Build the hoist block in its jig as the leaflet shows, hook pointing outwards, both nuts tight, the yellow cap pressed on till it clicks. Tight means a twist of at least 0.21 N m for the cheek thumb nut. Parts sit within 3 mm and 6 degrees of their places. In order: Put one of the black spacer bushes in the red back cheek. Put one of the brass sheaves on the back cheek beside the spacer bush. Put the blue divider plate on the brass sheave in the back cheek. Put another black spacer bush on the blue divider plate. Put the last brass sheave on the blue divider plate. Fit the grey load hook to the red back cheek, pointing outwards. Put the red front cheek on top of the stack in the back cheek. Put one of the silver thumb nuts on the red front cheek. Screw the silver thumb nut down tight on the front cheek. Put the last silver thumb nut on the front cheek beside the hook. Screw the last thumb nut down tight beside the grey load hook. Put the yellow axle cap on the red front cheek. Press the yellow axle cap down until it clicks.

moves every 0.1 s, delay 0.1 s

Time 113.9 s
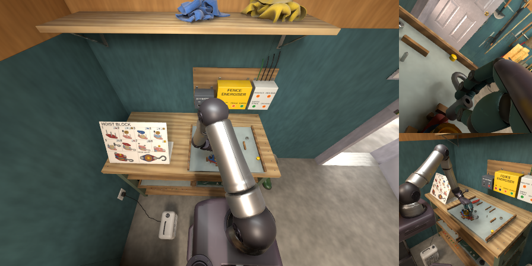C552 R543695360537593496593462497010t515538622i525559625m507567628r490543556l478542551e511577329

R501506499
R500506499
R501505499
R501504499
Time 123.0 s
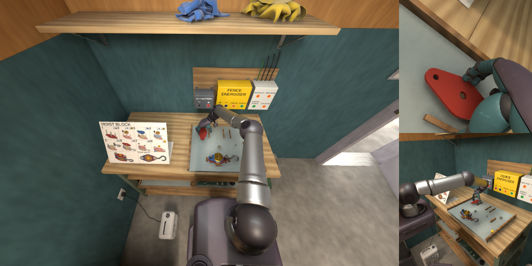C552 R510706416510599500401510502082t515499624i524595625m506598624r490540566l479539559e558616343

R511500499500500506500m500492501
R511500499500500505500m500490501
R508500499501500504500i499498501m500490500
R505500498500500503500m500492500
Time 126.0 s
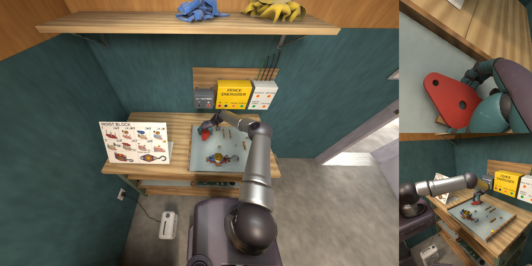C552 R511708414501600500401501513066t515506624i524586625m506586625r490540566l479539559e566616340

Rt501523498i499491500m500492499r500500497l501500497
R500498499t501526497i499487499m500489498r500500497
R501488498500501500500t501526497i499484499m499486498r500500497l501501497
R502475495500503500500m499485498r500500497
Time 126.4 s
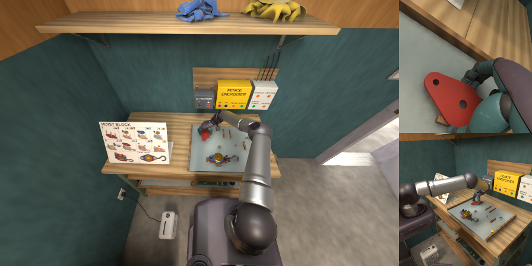C552 R511708414501600500401501513063t515508624i524587625m506587625r490540563l479539557e566616340

R506466484501511500500t502526497r500500497l500500498
R512463469501521500500t502527496r500500497l500500498
R517466456500530501500
R521471444500537501500r500501497l500501498
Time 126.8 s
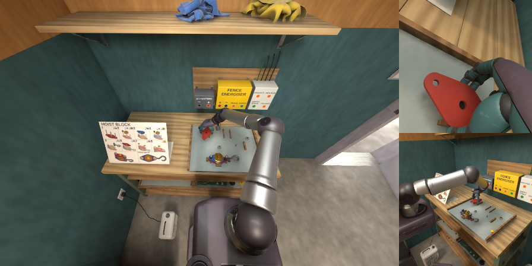C552 R513699408501600501404501526063t515508625i524586626m506586625r490540559l479540554e572605337

R523477435499543501500
R525483427499548501500
R527487422499552500500r500501499l500501499
R529491420499554500500
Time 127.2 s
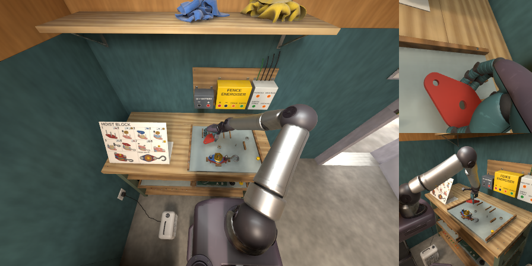C552 R520691388500600500427500568063t515508624i524586626m506586625r490541557l479541552e579579324

R530494421500553500500
R527499433500545499500m501487498r499501499
R522504448500535499500
R514506468499522499500
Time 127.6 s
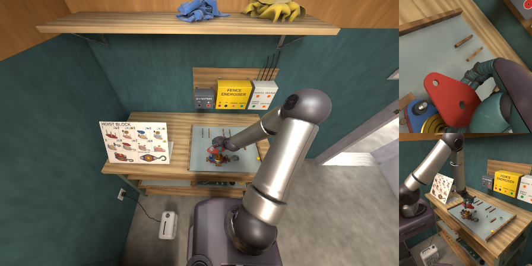C552 R529690365499600500474500597063t515508624i524586626m506586625r490542556l478542551e569559315

hold
hold
hold
hold
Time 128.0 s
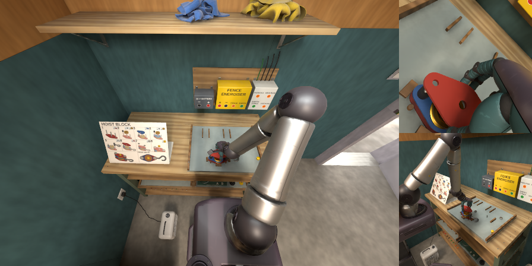C552 R532692359499600499488501599063t515508624i524586626m507586625r490542556l478542551e565558315

hold
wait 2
R500499498500500499500e500502501
R500501498501501498500e499502503
R500503498e499504505
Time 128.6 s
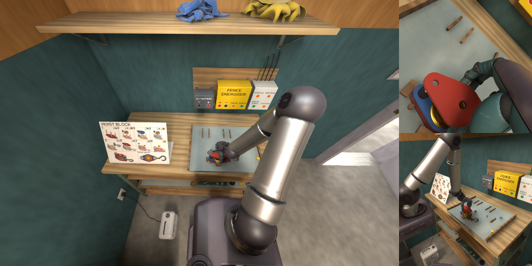C552 R532692359500600499488501599063t515508624i524586626m507586625r490542556l478542551e564558315

R500505499
R500506499500500500500
R500506499
R501506499
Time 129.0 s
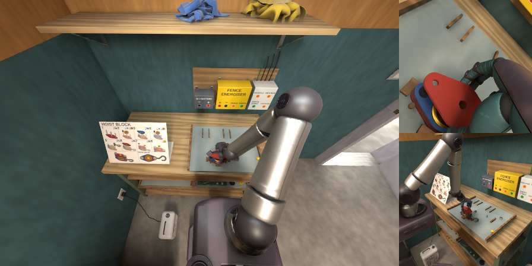C552 R532694359501600500489501599063t515508624i524586626m507586625r490542556l478542551e564559317

R501505499
R501506499
R500506499
R500507499
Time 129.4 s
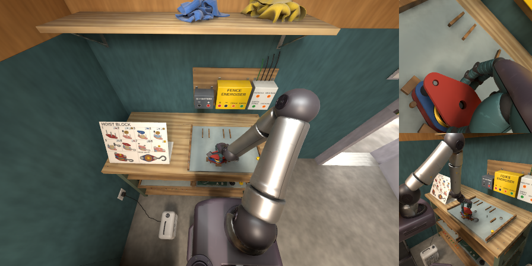C552 R532696359501600500489501599063t515508624i524586626m507586625r490542556l478542551e565562319

R500506499
R500506499
R500506499
R500506499
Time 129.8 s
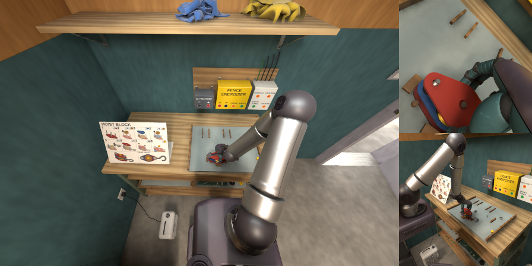C552 R532699359501600500489501599063t515508624i524586626m507586625r490542556l478542551e566564320

R501504499
hold
hold
hold
Rt501514499i499493500m500493499
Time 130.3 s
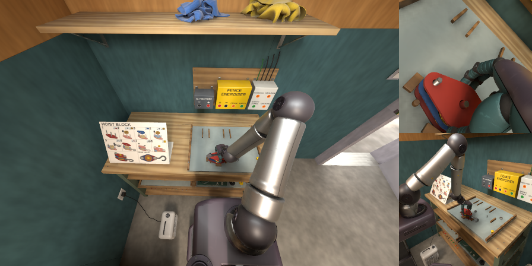C552 R532700359501600500489501599065t515507624i524586626m507586625r490542556l478542551e566566322

Rt500500501i500500501m500499500
R500500499t500498500i500502500m500502500
R500499499t500496500i500504500m500504500
R500496499t500494499i500507499m500507500r500499502l500499502
R500493499r501497503l500499504
R500487499t500498500i499502500m500502500r500499506l500499503
R500483499r500499504l501498503
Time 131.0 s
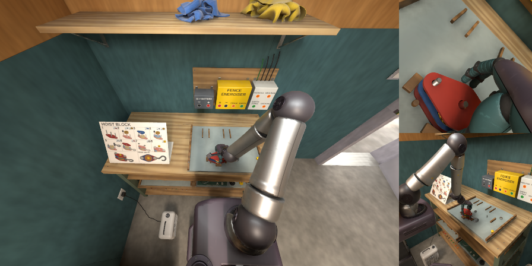C552 R532699359501600499489501599077t515501624i525593625m507593625r490541558l478541553e566565321

R500482499r500500503l501498503
R501485499r500500502l501499503
R501490499r500500502
Rr500500502l500500502
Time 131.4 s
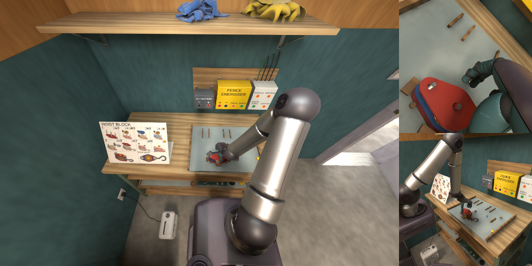C552 R532694359501600499489501599077t515501624i524593626m507593625r490540563l479539557e564560317

Rr500500502
R500499499r500500502
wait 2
Rm499499500
Rt500497500i498504500m499486497
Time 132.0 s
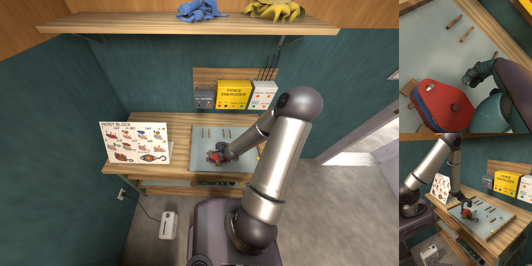C552 R532693359501600499489501599077t515501624i524592626m507593625r490540566l478539559e564559316

Rt500492500i495509500m498467484
Rt500489499i493511498m499456462
Rt500490499i494508498m501467458
Rm501485471
